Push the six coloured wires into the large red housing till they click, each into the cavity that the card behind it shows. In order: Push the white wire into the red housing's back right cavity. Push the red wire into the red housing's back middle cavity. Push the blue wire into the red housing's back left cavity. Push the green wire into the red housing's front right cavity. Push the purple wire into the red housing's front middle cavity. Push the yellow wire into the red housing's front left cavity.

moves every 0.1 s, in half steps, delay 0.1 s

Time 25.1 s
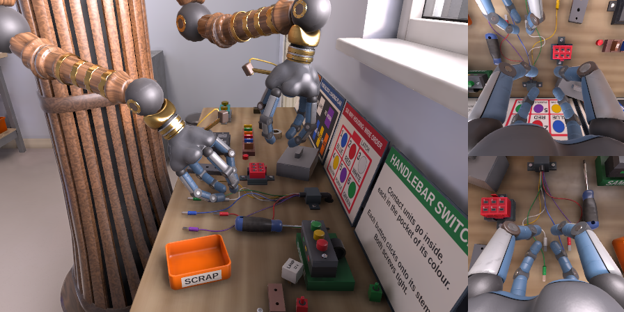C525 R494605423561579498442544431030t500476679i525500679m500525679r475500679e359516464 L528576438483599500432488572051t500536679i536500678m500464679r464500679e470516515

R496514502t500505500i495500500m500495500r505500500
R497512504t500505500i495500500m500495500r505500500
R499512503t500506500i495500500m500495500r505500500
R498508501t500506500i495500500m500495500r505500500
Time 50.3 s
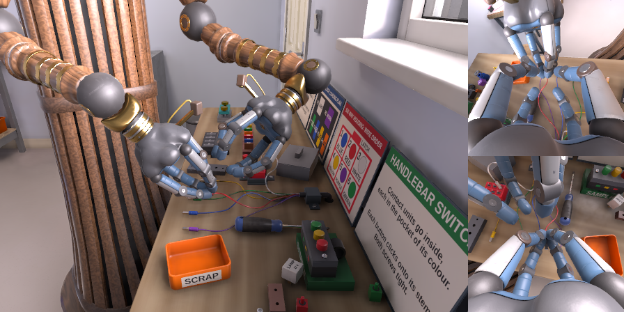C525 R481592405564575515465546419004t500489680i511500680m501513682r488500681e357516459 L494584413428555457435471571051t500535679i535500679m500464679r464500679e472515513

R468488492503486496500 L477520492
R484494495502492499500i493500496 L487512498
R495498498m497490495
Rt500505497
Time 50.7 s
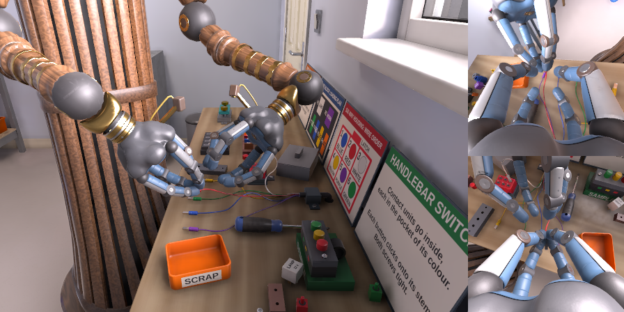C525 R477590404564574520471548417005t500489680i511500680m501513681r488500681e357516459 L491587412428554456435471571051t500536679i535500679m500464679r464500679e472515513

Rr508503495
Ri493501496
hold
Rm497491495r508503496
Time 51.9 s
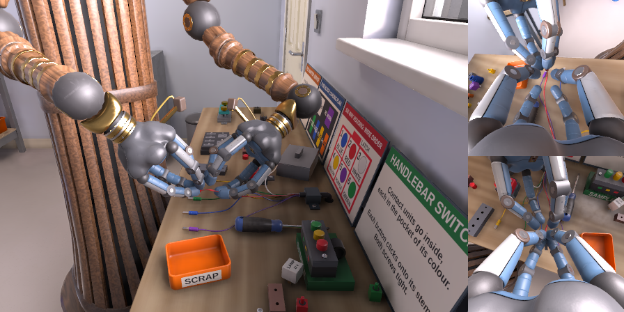C525 R477590404564574520471548417005t500489679i511501679m501514681r488500681e357516459 L489594407428553456436471571032t500525679i526500679m500474679r473500679e476514510

Rr508503496 L496506497t500495500i494500500m500506500r506500500
L497502499t500495500i494500500m500506500r506500500
Lt500494500i494500500m500506500r506500500
Lt500494499i494500499m500506499r506500499
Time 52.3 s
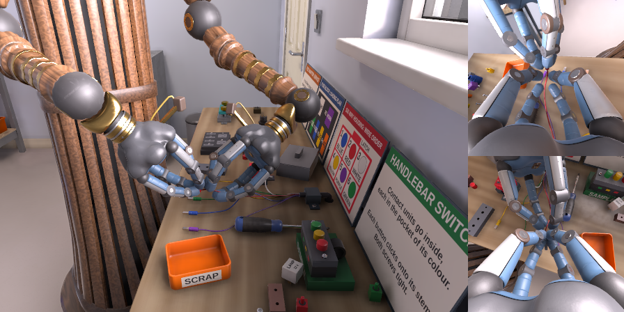C525 R477590404564574520471548417005t500489679i511501679m501514681r488500681e357516459 L489595407428553456435472571019t500519679i519500680m500481680r480500679e476514509

Ri495501497 Lt500494499i494500499m500507499r506500499
Rm496491495 Lt500495500i494500500m500506500r506500500
Lt500496500i495500500m500505500r505500500
Lt500495500i495500500m500506500r505500500
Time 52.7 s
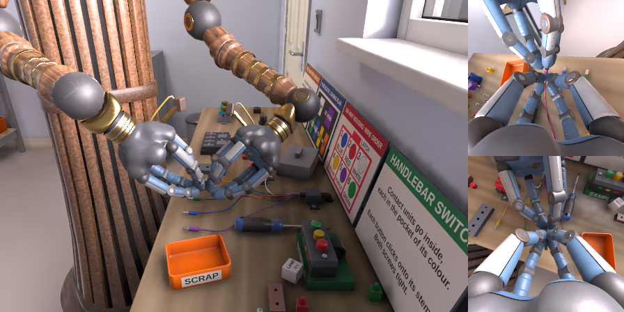C525 R477590404564574520471548417005t500489679i511501679m500514681r488500681e357516459 L489595407428553456435472571006t500513679i513500680m500487680r486500679e476514509

Rt500504498 Lt500495499i494500499m500507499r506500499
Lt500494499i493500499m500508500r506500499
Lt500494499i492500501m500509500r508500500
L498498501t500493499i491500500m500505498r509500500
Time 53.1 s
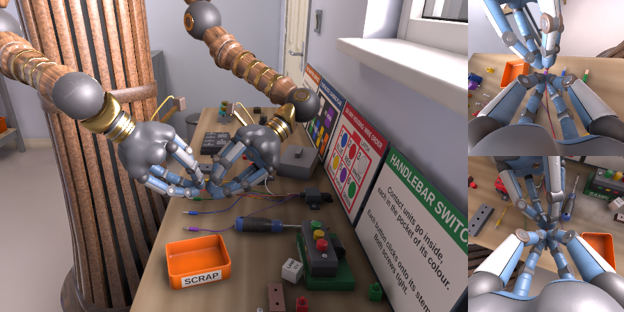C525 R477590404564574520471548417005t500489679i511501679m500514681r488500681e357516459 L489595407428553456435472571002t500510680i511499683m499489683r488500682e476514509

Rt500506498i492501499r510503498 Lt500491499i490501497m501504495r511500498
Ri490501498 Lt500488496i483501492m501517492r516500493
Ri491501498 Lt500481488i469501483m501532484r532501483
Ri491501497 Lt500473480i456502471m501545473r544502471
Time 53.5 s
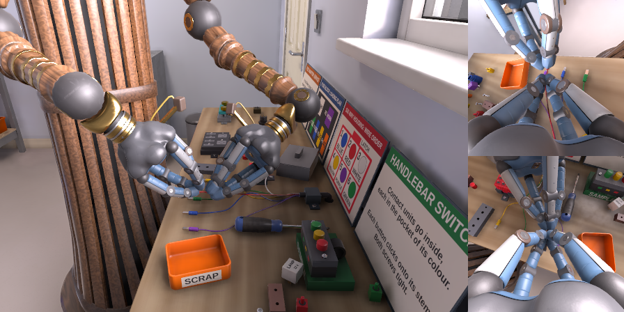C525 R477590404564574520471548417005t500489680i509502681m498514681r488500683e357516459 L489595407428553456435472571000t500509682i509499683m499489684r489499684e476514509

Lt500471478i456501470m501547468r547501468
Rt500500499i498501499m499497497r503502498 Lt500477484i466500479m501536477r538499476
Rt500488499i511501500m499508498r491502499 Lt500490492i484500489m501516490r517499489
Rt500480500i515501496m499517499r481502498 Lt500500497i501500496m501496498r498498497
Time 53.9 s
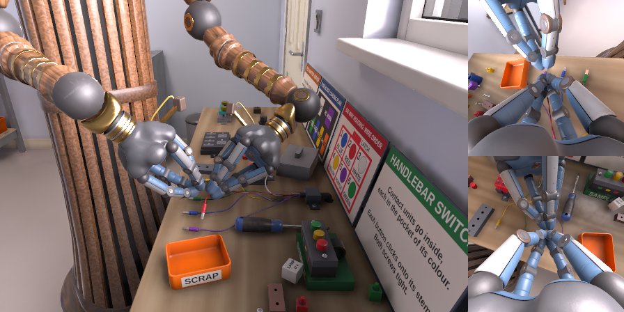C525 R477590404564574520471548417010t500486680i511502682m498515680r488501682e357516459 L489595407428553456435472571000t500510681i509500683m499491683r490501684e476514509

Rt500481499i525501500m499516499r478502500 Lt500502498i506500498m501496496r497499495
Rt500490499i517500499m500511500r486500498 Li508500499m501494496r496499495
Rt500498499i509499500m501504500r495499498 Li500500497m501498496r500499496
Rt500501500i501498499m502500500r500499498 Lm500500499r501500499
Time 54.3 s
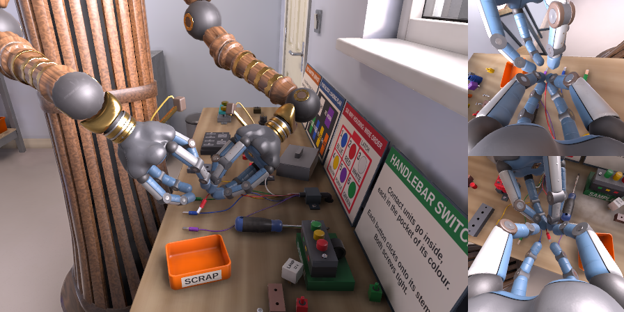C525 R477590404564574520471548417042t500469678i531503679m497530679r470502679e357516459 L489595407428553456435472571006t500512679i515500681m500487678r486500678e476514509

Rt500502500
Ri498499500m501499500r501499500
Rm501499500
Rt500501500r501499500 Lm500501500
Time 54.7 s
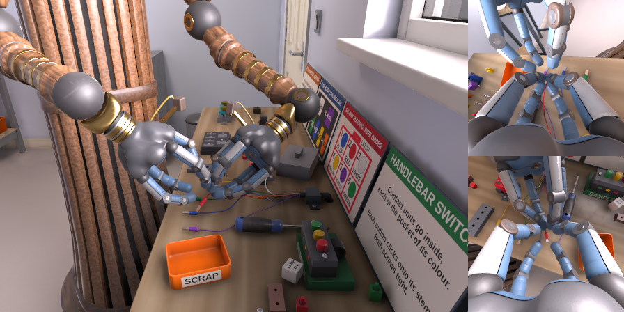C525 R477590404564574520471548417039t500471678i530501679m499529679r470501679e357516459 L489595407428553456435472571006t500512679i513500679m500487679r486500679e476514509

Ri499499500r501499500
Rm500499500
hold
R496498500t500501500i499499499m501499500r501500500
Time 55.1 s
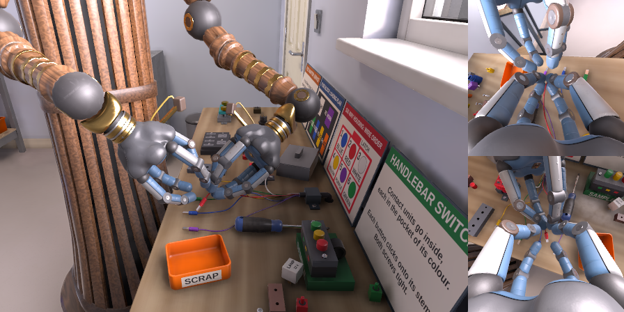C525 R477590404564574520471548417038t500471678i529500679m499529679r471500679e357516459 L489595407428553456435472571005t500512679i513500679m500487679r486500679e476514509

R491498500
R483498498i499500500 L496498502
R474496494 L494498501
R460492490 L490498499
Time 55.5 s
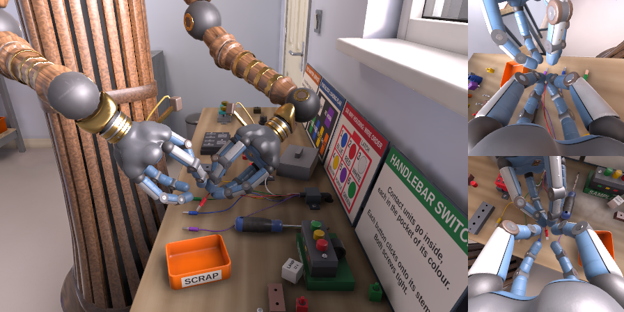C525 R474590403564574521471548417036t500472678i528500679m500528679r472500679e355516460 L488595407428553456435472571005t500512679i513500679m500487679r486500679e476514509

R449490485 L485498497
R442490481 L478498496
R440492482 L473498496
R449492485 L473498496r502500500
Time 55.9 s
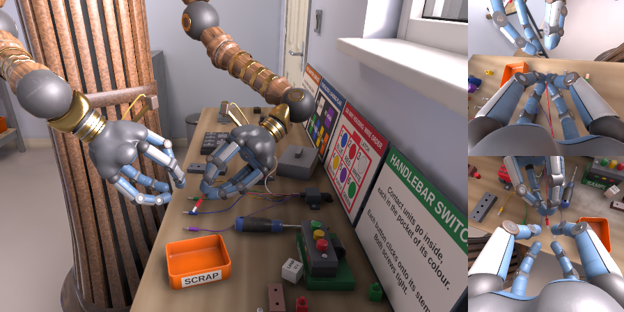C525 R462588399564574520471548417036t500472678i528500679m500528679r472500679e351515464 L484595406428554456435472571005t500512679i513500679m500487679r486500679e474515510

R459494488 L473498496
R473496492 L476498497
R482498496 L480498497r502500499
R490500499 L485498497
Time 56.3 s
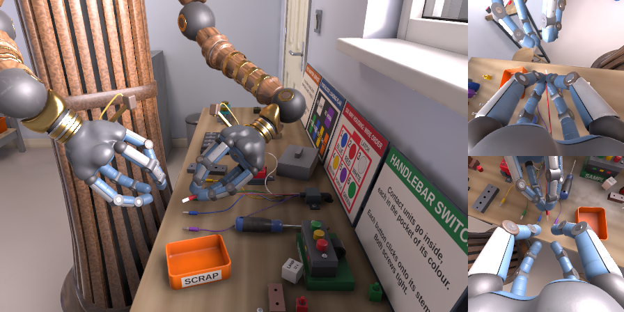C525 R455587397564574520471548417036t500472678i528500679m500528679r472500679e349515466 L480595405428554456435472571006t500512679i513500679m499487679r486500680e472515512

L487498498
L491500500m501502500r503501498
L495500503r504501498
L503498505m502502499
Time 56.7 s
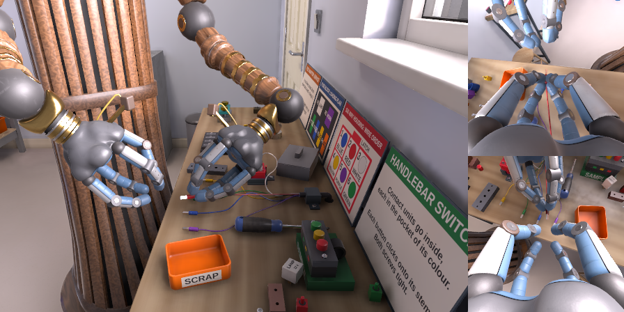C525 R455587397564574520471548417036t500472678i528500679m500528679r472500679e349515466 L479595405428554456435472571005t500512679i513500679m499487679r486500680e471515512

L512496505m502502499r505501498
L517496507
L520494507r504500498
L514494506
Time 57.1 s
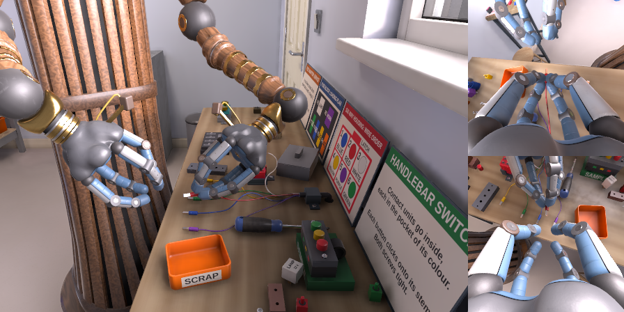C525 R454587397564574520471548417036t500472678i528500679m500528679r472500679e349515466 L482594406428553456435472571005t500512679i514500679m501487679r487501679e473515511

hold
Lm499502499r504499498
hold
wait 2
Lm499502499r505499497
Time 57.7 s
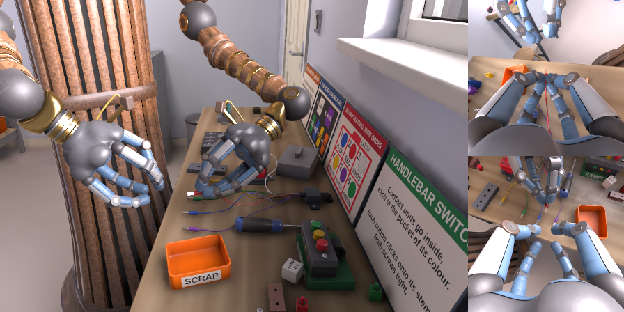C525 R454587397564574520471548417036t500472678i528500679m500528679r472500679e349515466 L483594406428553456435472571005t500512679i514500679m501487679r487500679e473515511

L499498503
Lm498502499
hold
hold
L508488511496506488500
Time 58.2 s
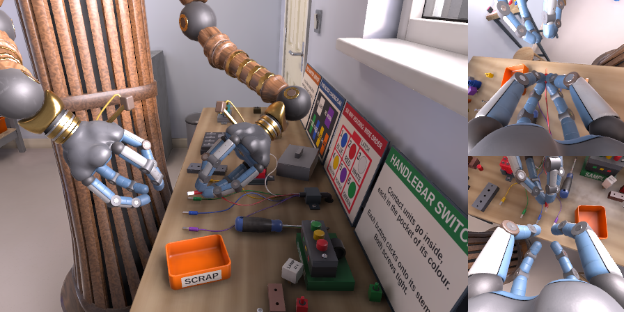C525 R455587397564574520471548417036t500472678i528500679m500528679r472500679e349515466 L483594406428553456435472571005t500512679i514500679m501488679r487500679e473515511

L519480522492514477500
L520478528492518473500
L517482532491518471500m498502498
L518484533488518470500
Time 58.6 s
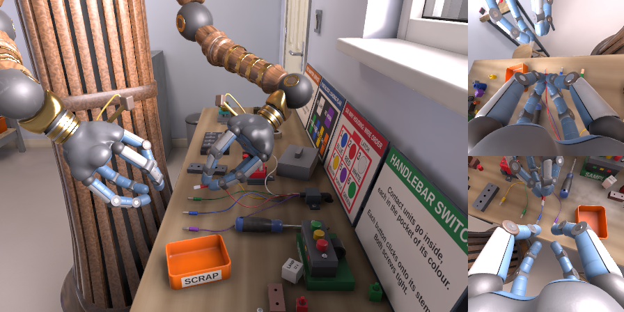C525 R455587397564574521471548417036t500472678i528500679m500528679r472500679e349515466 L487591411434563460440487579005t500512679i514500679m501488679r487500679e468516516

L515486537489520472500
L515488537491520471500
L515490537491518471500m497503499
L514490538491518471500r505499497
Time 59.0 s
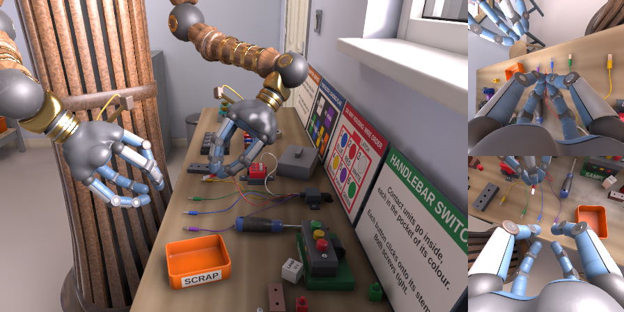C525 R454587397564574521471548417036t500472678i528500679m500528679r472500679e349515466 L492588419444574463451507587005t500512679i514500679m501487678r488500679e461516521

L514488538491518471500
L514490538489518472500
L514492538489518472500
L513492536491518471500e458496523
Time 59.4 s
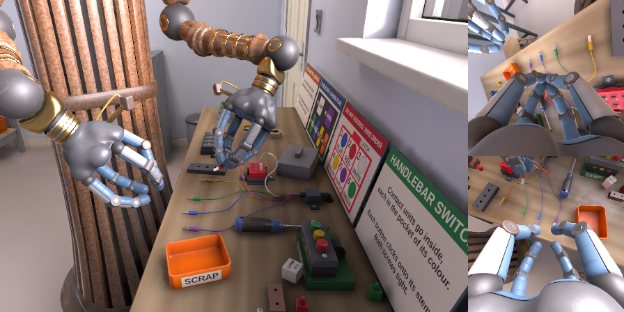C525 R454587397564574521471548417036t500472678i528500679m500528679r472500679e349515466 L496586428456582463467524591005t500512679i514500679m500488679r487500679e452516528

L514492538491518471500r506498497
L512492539491518471500
R502498499 L512494539491518471500
R512498493500496500500 L512494539489518472500e470490546
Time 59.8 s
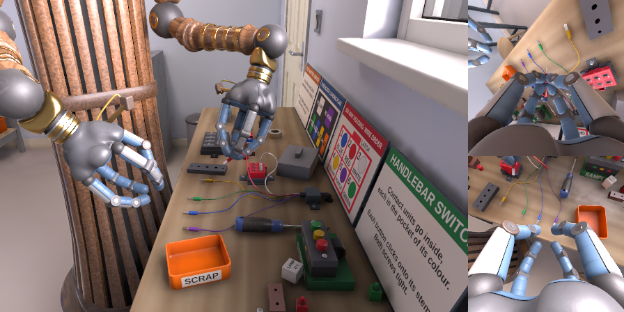C525 R455587397564574521471548417036t500472678i528500679m500528679r472500679e350515465 L500585436471588462487536592005t500512679i514500679m500488679r487500679e443514534

R527498490501494497500 L515494540488518470500m498503499e474488553
R549502503501490497500 L516496539490518469500
R567506523501486497500 L516496539491516471500
R577508538501484497500 L516498539489516472500
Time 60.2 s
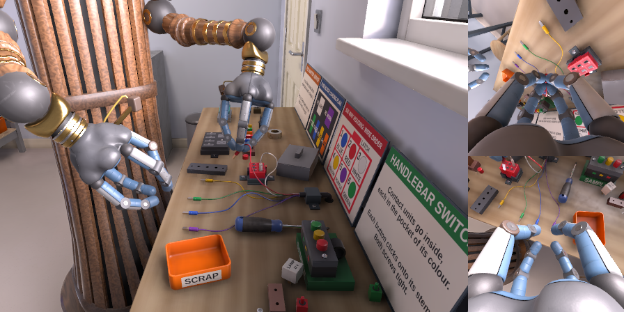C525 R463588397564573525477549416036t500472678i528500679m500528679r472500679e356516459 L504584444485590458510544589005t500512679i514500679m500488679r487500679e436511545

R580508548501484497500 L516498539488518470500e475482550
R578510551502484495500 L518500538490518469500e480480552
R573510551502484495500 L520502537490518469500m498502499r507498497
R567510548502484495500 L522506533488518470500
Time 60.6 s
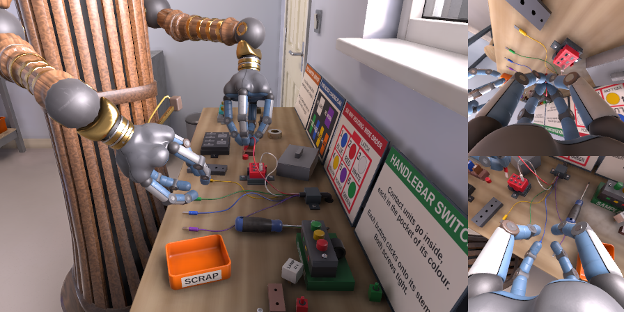C525 R481590407562571534490551414036t500472678i528500679m500528679r472500679e365516452 L509584452499588452532546583005t500513679i514500679m500488679r487500679e431507555

R557508542501486497500 L525512525489516472500
R547506536501490497500 L524524510491512475500
R539506531501492497500 L520532499494510480500
R529506525501492497500 L513528491497506490500
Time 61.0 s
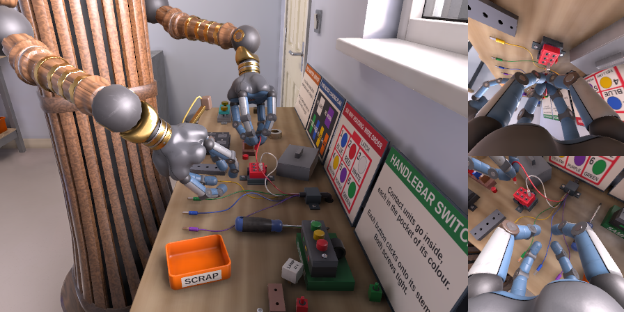C525 R494592416560569541499551414036t500472678i528500679m500528679r472500679e372515447 L515588456510583445551543574005t500513679i514500679m500488679r488500679e431505560

R520504516501494497500 L505522488
R509500509 L501514493r506498496
hold
R496498502
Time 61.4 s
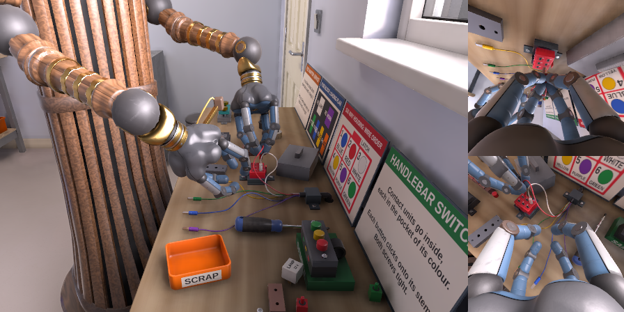C525 R498593420559568543503552415036t500472678i528500679m500528679r472500679e374515446 L517593454511582444553543573005t500513679i514500679m500488679r488500679e433506559

hold
Lm497502499
hold
hold
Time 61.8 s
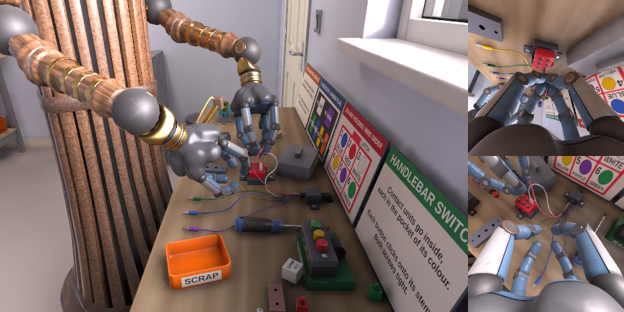C525 R498593420559568543503552415036t500472678i528500679m500528679r472500679e374515446 L517592454511582444553543573005t500513679i514500679m500488679r488500679e433506559

R499500498
hold
L497498499499500498500
hold
hold
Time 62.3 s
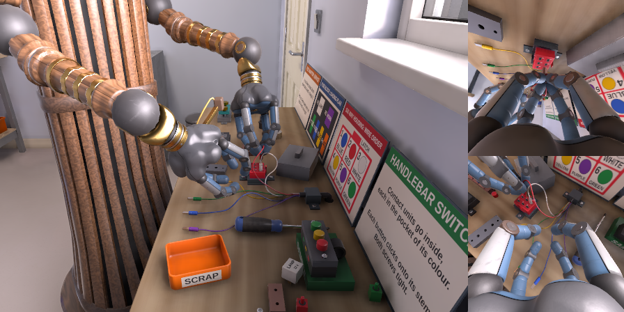C525 R498593419559568543503552415036t500472678i528500679m500528679r472500679e374515446 L517592454512582444553543573005t500513679i514500679m500488679r488500679e432506559

hold
L496504502504502498500
L494510501505502497500
L496510500
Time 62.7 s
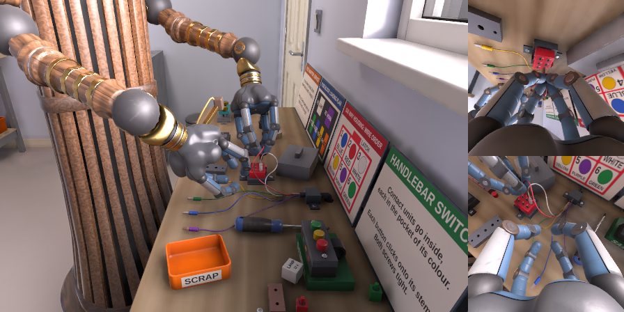C525 R498593419559568543503552415036t500472678i528500679m500528679r472500679e374515446 L516593454512583445554541573005t500513679i514500679m500488679r488500679e433506559

L498508501r507498496
L498506501
L497506504
L497506504
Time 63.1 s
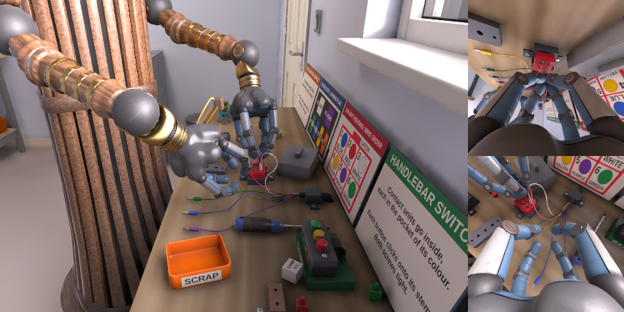C525 R498593419559568543503552415036t500472678i528500679m500528679r472500679e374515446 L516595454512583446554540574005t500513679i514500679m500488679r488500679e433506558

L497506504
hold
hold
hold
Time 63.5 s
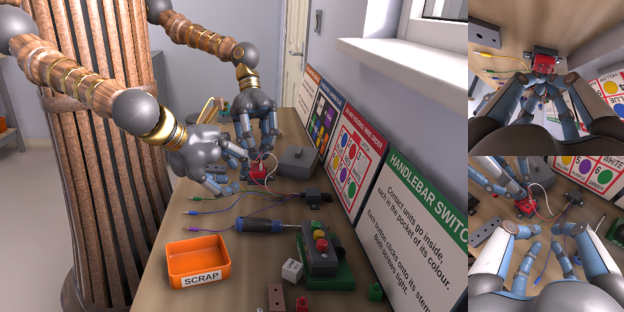C525 R498593419559568543503552415036t500472678i528500679m500528679r472500679e374515446 L516596454512583445554540574005t500513679i513500679m500488679r487500679e433506558

R498498501 L498498496515500503500t500495500i494500500m500501500r502500499
L498498496525500505500r501500500
L501500497519500501500t500494500i493500500m500501500r501500500
L500506500507500501500t500492499i490501500m500501499
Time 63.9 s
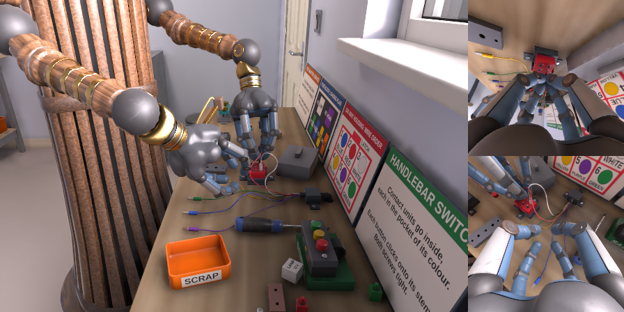C525 R498593419559568543503552415036t500472678i528500679m500528679r472500679e374515446 L516596454511588455554533578004t500510680i512499681m500486680r486499680e435508555

L496510502t500491499i490501498
L497514504t500490495i485501492m501512494r511501494
L496518502t500491494i484502492r512501495
L497520499m501513495
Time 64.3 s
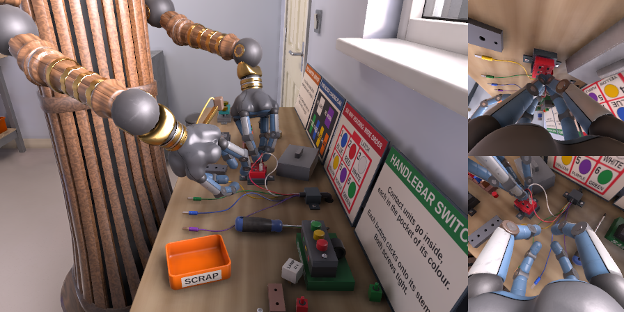C525 R498593420559568543503552414036t500472678i528500679m500528679r472500679e374515446 L516598454511589456554532578001t500507681i509498683m499486680r487499680e436508554

L497522499
L497522499i485502493
hold
hold
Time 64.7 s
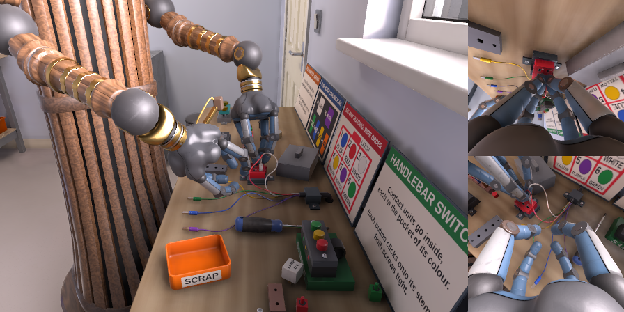C525 R498593420559568543503552415036t500472678i528500679m500528679r472500679e374515446 L516599454511589455554532578001t500508681i509499683m500487680r487500680e436509554

L498516501t500493496i487502494m500510495r510500495
L496510502t500501498i496502496m500504497r503500497
L496504505t500508499i506502496m500497498r497500498
L496500509t500507498i507501496m500494499r495500499
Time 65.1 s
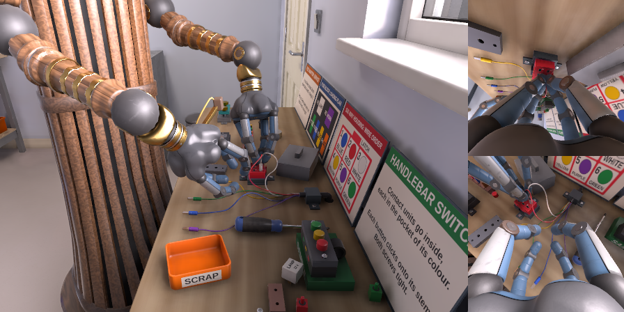C525 R498593419559568543503552415036t500472678i528500679m500528679r472500679e374515446 L516599454511589456554532578004t500510679i510499682m500486679r486500679e436509554

L496494514t500509500i513501500m500494500r495500500
L493490517t500505500i507501499m501495500r496500500
L491486521m500498500r498500500e483494507
L492482523m501500500
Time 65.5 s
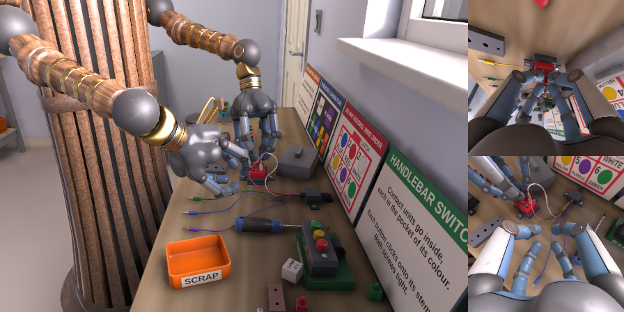C525 R498593419559568543503552415036t500472678i528500679m500528679r472500679e374515446 L515597458510589456554532578018t500518679i519500679m500480679r481500679e433507556

L494472519501494502500m500501500
L493464513505488504500
L494466506507480510500
R495498498500502500500 L497470499509474513500
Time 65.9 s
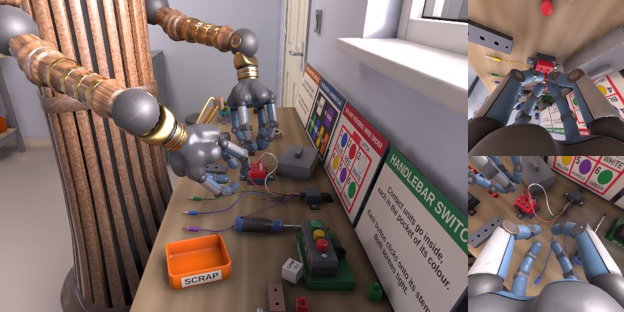C525 R498593419559568543503552415036t500472678i528500679m500528679r472500679e374515446 L514591461511591460545531584017t500518679i519500679m500481679r481500679e430506557

R482500496499512503500 L500470496512470514500e510508481
R468500492498524505500 L499472494512468514500e522510486
R463500490497532506500 L500474491511470512500e523514479
R460500490497534506500 L502474487511470512500
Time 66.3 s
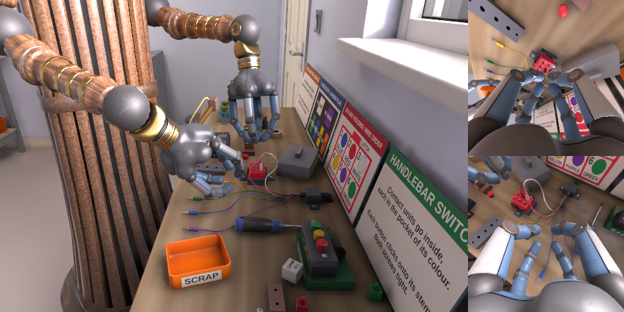C525 R493593417563571533487551415036t500472678i528500679m500528679r472500679e366516452 L514585460510595470521527594017t500518679i519500679m500481679r481500679e433508553

R460502490498532508500 L505476484510470515500
R463506486498532508500 L508480482510470515500
R464508488497534506500 L509482479512470514500
R463510490497534506500 L511484478512468514500
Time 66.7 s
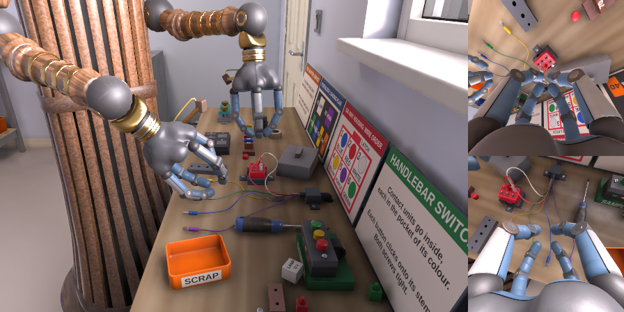C525 R484595414564575515463548420036t500472678i528500679m500528679r472500679e356516460 L516580456505598480495520598017t500518679i519500679m500481679r481500679e439512543

R465512489497532506500 L510486476512468514500
R467516490497532506500 L511488478512470514500
R470524491498524505500e478496514 L513492477509470513500
R476528493499516503500 L514494476509470513500
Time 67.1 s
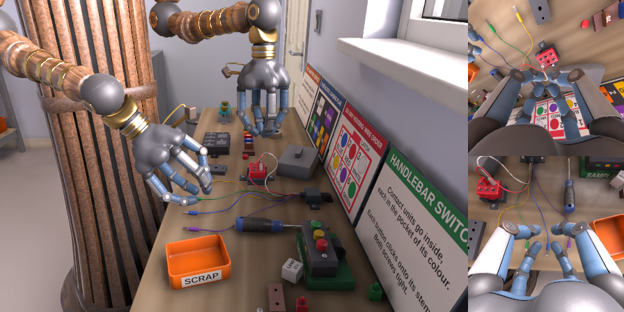C525 R477599411562578499443544431036t500472678i528500679m500528679r472500679e349515466 L519578451499599489469510595017t500518679i519500679m500481679r481500679e447515533

R484528495499508503500 L514494475510470515500
R490526499 L514496476510470515500
R496516500 L514498476510470515500
L514498476511470512500
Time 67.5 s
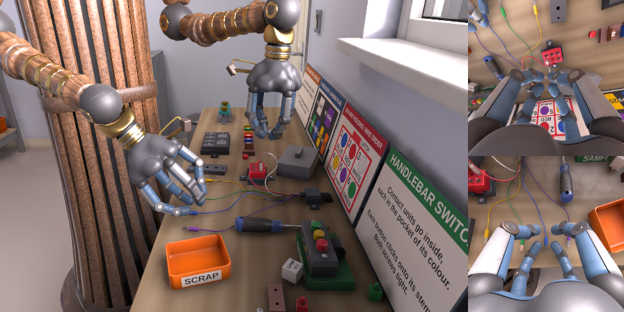C525 R475604410561579497440544433036t500472678i528500679m500528679r472500679e349515466 L522577445489599496447497585017t500518679i519500679m500481679r481500679e458516524

L514498479511470512500
L513500482508474511500
L508500489504486507500
L501498497501496502500
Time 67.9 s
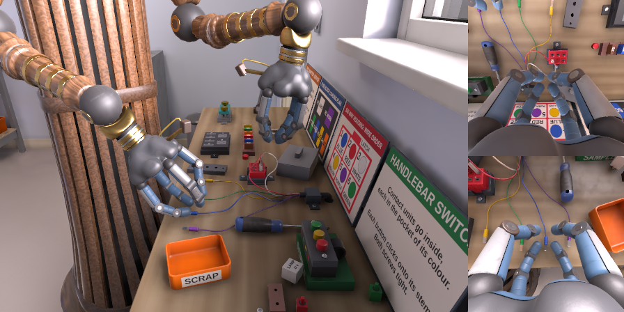C525 R475604410561579497440543432036t500472678i528500679m500528679r472500679e349515466 L524577441482598500433487573017t500518679i519500679m500481679r481500679e466516517

hold
hold
hold
hold
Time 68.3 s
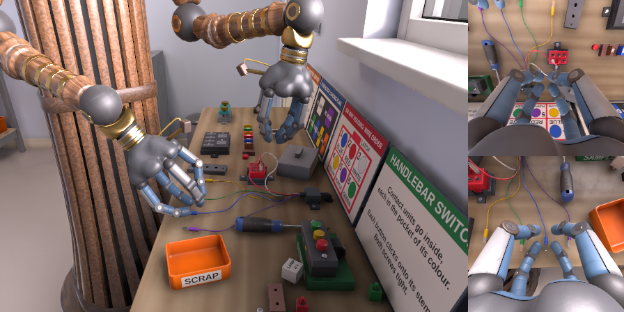C525 R475604410561579497440543432036t500472678i528500679m500528679r472500679e349515466 L524577442482598500433487573017t500518679i519500679m500481679r481500679e466516517

R500502500499502498500t500504500i495500500m500495500r505500500 Lt500506500i505500500m500494500r495500500
R501508502 Lt500512500i511500500m500489500r489500500
R499512503499502498500t500504500i494500500m500495500r505500500 Lt500516500i516500500m500484500r484500500
R498512501t500504501i494500500m500495500r505500500
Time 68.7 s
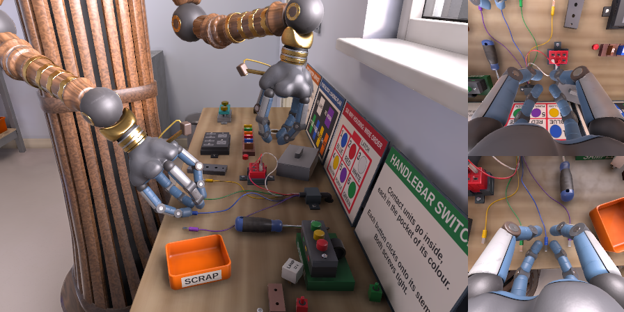C525 R475606410562579496440544433028t500476678i523500679m500524679r476500679e349515466 L524577441482598500433487573038t500530679i528500679m500472678r472500678e466516517

R498512501t500504501i494500500m500495500r505500500
R498510501t500505500i494500500m500495500r506500500
R498508501t500506500i494500500m500495500r506500500
R498506501t500506500i494500500m500495500r506500500
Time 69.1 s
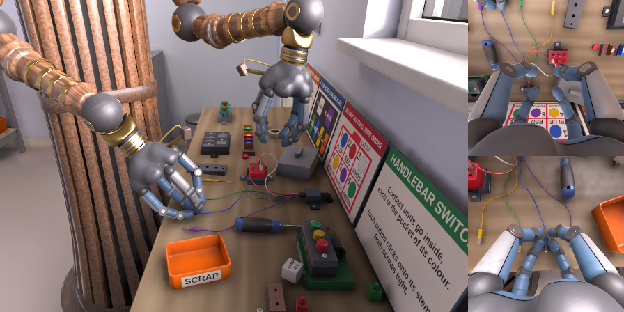C525 R475609410562578496440544433016t500482679i516500680m500518679r483500679e350515465 L524577441482598500433487573051t500536679i536500679m500465678r464500679e466516517

R498504501t500506500i493500499m500495500r506500500
Rt500506500i493500499m499495500r506501500
R500504500t500506499i493500499m498494499r506501499
Rt500507499m498493499r507501499
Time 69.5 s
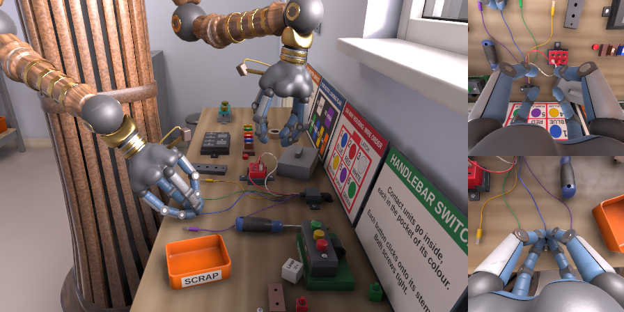C525 R475609410562578496440544433007t500488680i511500681m502514680r488498680e350515465 L524577442482598500433487573051t500536679i536500679m500464678r464500679e466516517

Rm498493499
Rt500505498m498494499r505502498 L497500499499500503500
Rt500508496i489500495m498491496r510502495 L486498487494498510500
Rt500509496m498491495 L475496475488498520500
